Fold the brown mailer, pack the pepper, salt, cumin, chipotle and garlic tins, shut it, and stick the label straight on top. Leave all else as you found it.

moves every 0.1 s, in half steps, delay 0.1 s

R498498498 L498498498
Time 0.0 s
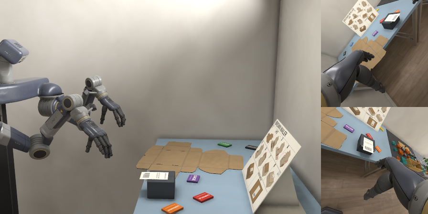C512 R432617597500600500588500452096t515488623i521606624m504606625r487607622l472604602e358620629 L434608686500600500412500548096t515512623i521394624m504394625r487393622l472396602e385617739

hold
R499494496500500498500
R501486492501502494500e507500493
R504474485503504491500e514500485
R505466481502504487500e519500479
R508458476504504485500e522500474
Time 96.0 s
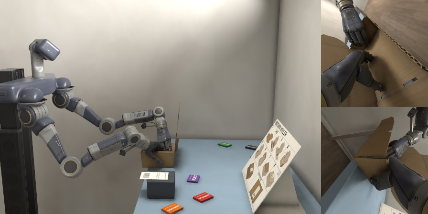C512 R498651655565576492511501599004t516538622i520557622m504557623r488559622l472561609e400639610 L505655695529595494514502599093t511507624i519397624m504402625r488400622l472400605e425623728

R501494504t502529485r500497500l500497500
Rt502530484i500489496m500490496r500494498l500498500
Rt502531484m500489496l500498500
Rl500498500
Rt502532484r501495498
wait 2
Rt500525489i500494499m501491496r500496498l501499499
Rt499519492i500497499m501492496r500497499
R503506504t498515494i500499500m500493497r500498499
R503520504t497512495i500501500m500494497l500501500
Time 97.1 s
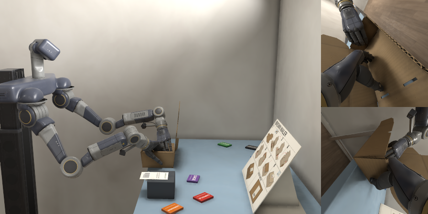C512 R498651656565576493510501600004t516537623i521556624m505556624r487556622l473556609e399639610 L505655695529595494514502599093t511507624i519397624m504402625r488400622l472400605e425623728

R502530502t497511496i500502501
R502540502t498509497i500503501m501495498r500499500
R502550502t502509497i500499499m500499500
R504558499i500499499
R504558499t503509498r500498499
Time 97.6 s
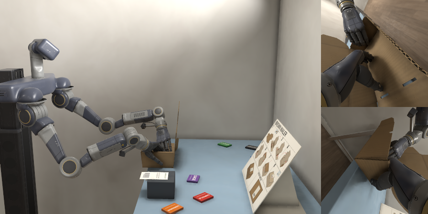C512 R498652656565576493511499599007t512535623i521557624m504555624r487556622l473557609e399640611 L505655695530595494514502599093t510507624i518397624m504402625r488400622l472400605e425623728

Rm500499500
Rt504509498
Rt504509498i500501501
hold
hold
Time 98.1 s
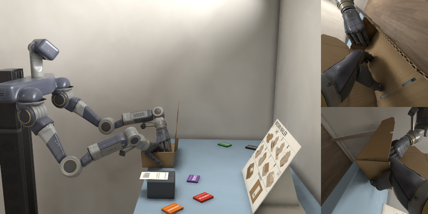C512 R498653657563578492512500599008t512533624i521558624m504555624r487555621l473557609e400640611 L505655695530595494514502599093t509507624i518397624m504402625r488400622l472400605e425623728

R506536497t504512497i500498500
R506522497t503512497i500497499m500498500
R508510497t501503499i500499500m500499500
R506498499t500499500i500502500m500500499r500501500
R506490499t499498500i500504501m500502500r500502500l500502500
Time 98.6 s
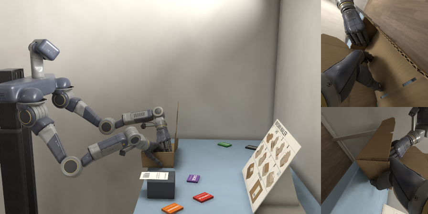C512 R498652656563577492511501599008t513533624i521556624m504555625r487555621l473557609e400640611 L505655695530595494514502599093t510507624i518397624m504402625r488400622l472400605e425623728

R504480497502500498500t499500500i500501500m500500499r500500499l500501500
R496456499504504510500t499499500i500501500m500501500r500501500l500501500
R488432500503508520500t500497500i500503500m500503500r500503500l500503500
R486424498504510524500t501494500i500506501m500511500r500512500l499510500
R485432496504512526500t502497500i500504501m500507500r500509500l500508500
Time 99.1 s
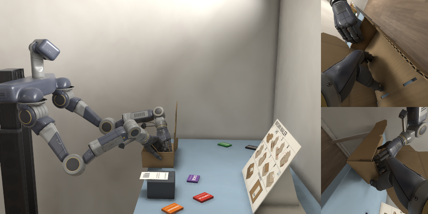C512 R495640656556582492514500599015t512530624i521561624m504559625r487559621l473561609e406633609 L505655695529595494514502599093t511507624i519397624m504402625r488400622l472400605e425623728

R485454486507516527500t502495500i500507501m500508501r500509500l500509500
R486474478507520527500t501497500i500505500r500503500
R485484472507522527500t501494500i500507500m500506500r500505500l500506500
R485486472508524525500t501497500i500503500m500503500r500502500l500503500
R485488472508524525500t501495500i500505500m500505500r500505500l500505500
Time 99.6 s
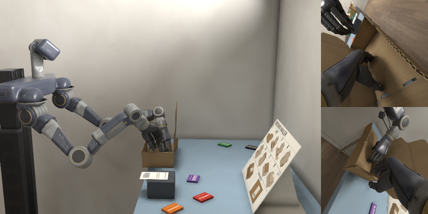C512 R489630651533594490531499595032t515523624i521570625m504570625r487571621l472573609e411626608 L505655695529595494514502599093t511507624i519397624m504402625r488400622l472400605e425623728

R485488472506522523500
R493494483505512515500t500497500i500503500
R501502494501504506500
hold
R504504501
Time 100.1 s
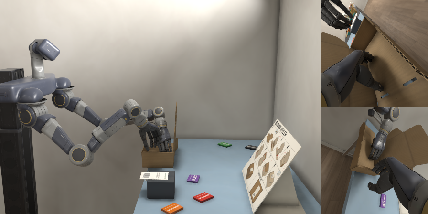C512 R485628647519598491544500590040t515519624i521574625m504574625r487575621l472577609e412625607 L505655695529595494514502599093t511507624i519397624m504402625r488400622l472400605e425623728

R506502499500502502500
R508500488503514506500
R512496478506526511500
R515494471508530513500
R515496471506532513500
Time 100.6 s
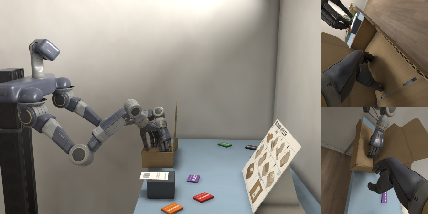C512 R486627643513599492555500584040t515519624i521574625m504574625r487575621l472577609e413623606 L505655695529595494514502599093t511507624i519397624m504402625r488400622l472400605e425623728

R515498471506532513500e504488489
R515496471508532513500
R515494469508532513500
R515496469506532513500
R517496471506530513500
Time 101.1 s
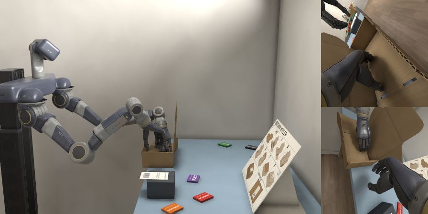C512 R489625635499600498577502563040t515519624i521574625m504574625r487575621l472577609e414620604 L505655695529595494514502599093t511507624i519397624m504402625r488400622l472400605e425623728

R522494474506532513500
R540494483506532509500
R559492492505534505500
R573492498503534504500
R580490502502534502500
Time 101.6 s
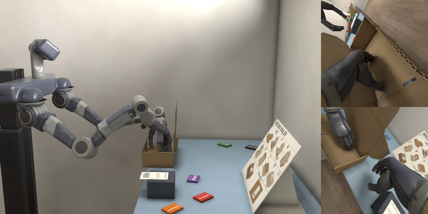C512 R498622631490599506593507537040t515519624i521574625m504574625r487575621l472577609e419612607 L505655695529595494514502599093t511507624i519397624m504402625r488400622l472400605e425623728

R577492511502532500500
R564494519502528500500
R526498534500516500500
R487502543
R459504533502500500500
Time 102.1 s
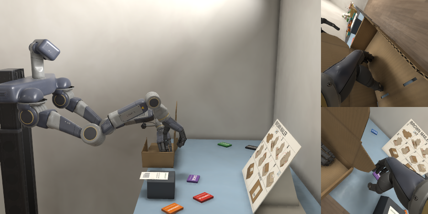C512 R511620636491599509599507515040t515519624i521574625m504574625r487575621l472577609e424606614 L505655695529595494514502599093t511507624i519397624m504402625r488400622l472400605e425623728

R447504519504500499500
R444504518508502499500e475548482
R450506529510506496500
R461506545509512492500i500497500
R476506559506516489500
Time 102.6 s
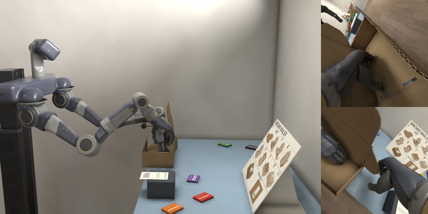C512 R497620643495599515599503511041t515519624i521577626m504574625r487575621l472577609e417619612 L505655695529595494514502599093t511507624i519397624m504402625r488400622l472400605e425623728

R492508568501520484500i501497499
R506510570496520476500i501498499
R522510567489512473500i501500500
R533510559485502474500
R541508548482494477500i501501501
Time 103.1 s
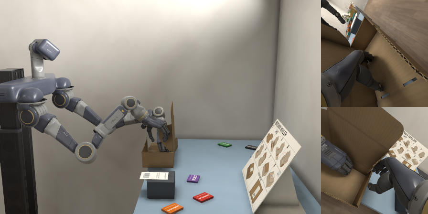C512 R497621660517598511598483496039t515519624i521573625m504574625r487575621l472577609e415626619 L505655695529595494514502599093t511507624i519397624m504402625r488400622l472400605e425623728

R545508535479488481500
R532504521486490490500i501502500
R515504507i500502500
R508504501i500502500
R500502500498500502500
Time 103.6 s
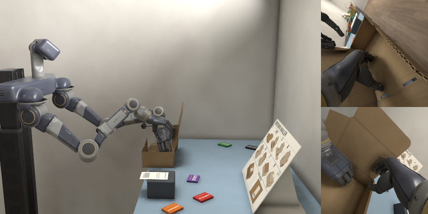C512 R504622666528596502596472504039t515519624i521574625m504573625r487575621l472577609e417624621 L505655695529595494514502599093t511507624i519397624m504402625r488400622l472400605e425623728

R469500499498500511500m500502500
R439498498499498520500e500498490
R436494495499488520500
R448492491497478517500i500501500
R456490489496474515500
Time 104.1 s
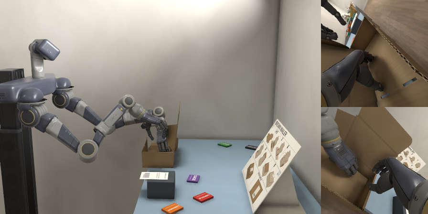C512 R492620665517599502598483510041t515519624i521575625m504575625r487575621l472577609e416624618 L505655695529595494514502599093t511507624i519397624m504402625r488400622l472400605e425623728

R462490490498474513500m500499500
R479496494499482508500i500499500
hold
R504502499
hold
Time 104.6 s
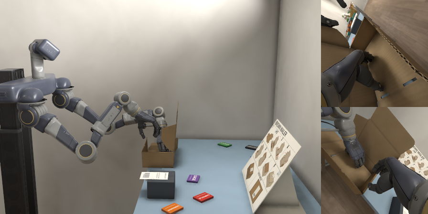C512 R484618664509600502596490526040t515519624i521574625m504574625r487575621l472577609e416624616 L505655695529595494514502599093t511507624i519397624m504402625r488400622l472400605e425623728

hold
hold
Rt500498500i500503500m500503500r500503500l500503500 L494504499i502507502
Rt500496500i500505500m500505500r500505500l500504500 L487460498t504493502i502506502
Rt500496500l500504500 L482420501t504499500i502503501m500499500r500499500e506486487
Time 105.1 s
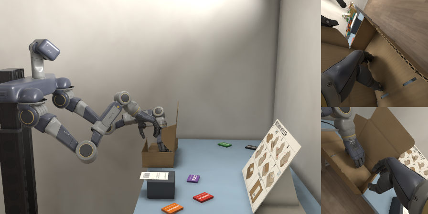C512 R485619664509600502596491525043t515518624i521576625m504576625r487576621l472579609e416624616 L505654695527596495514501599086t513502625i520401625m504402625r488400622l472400605e425623727

Rt500496500i500503500m500503500r501503500l500503500 L473396509t501504499m500499500r500501500l501501501
Rt500496500i500503500m500503500r501503500l500503500 L463398521t501500500i501500500m500501500
Rt500496500i500503500m500503500r500503500l500503500 L462410529500498500500t500499500i500501500m500503500r500503500
Rt500496500i500504500m500504500r500504500l500504500 L471436533498490502500t500495501i500502501m500501500r500503500l500501501
R500504502500498502500t500497500 L483462533499482504500t500484501i500508501m500504500r500505500l499502501
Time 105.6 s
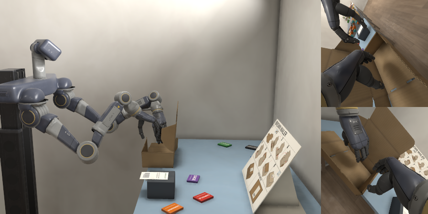C512 R485618664509600502596491526055t515512624i521581625m504581625r488582621l472584609e416624616 L497629699528596496513500599084t515502625i521402626m504403625r488402622l473403606e427620727

R504510513498484502500t500496500i500504500m500505500r500504500 L492486534497474505500t500499499i500502499l500503501
R508516525497472505500l500503500 L498500533495468505500i500503499m500505500r500505500
R509518529497466505500t500495500i500505500m500505500r500505500l500505499 L500506533495466505500t500504499i500499499m500504500
R509518531497464505500 L500508533495464505500t500498500i500503500m500505500r500505500l500504502
R509518531497464505500t500495500i500505500m500505500r500505500l500504499 L500508533495464505500i500503500m500504500
